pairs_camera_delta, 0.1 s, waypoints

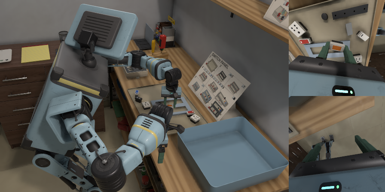R 58 234 1100, -4 81 59, 13 59 -80, 110. L 149 56 1493, -3 81 58, -100 -7 5, 44. Base. Camera 1027, 4 -81 -59

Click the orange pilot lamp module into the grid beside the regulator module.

R: position x=+0 y=+0 z=+0 rotation rx=-0.1 ry=+0.1 rz=-0.2 | L: position x=-27 y=-63 z=+60 rotation rx=+0.2 ry=+0.7 rz=+0.4 grip=-10 | base forward=+0 left=+0 turn_left=+0.0
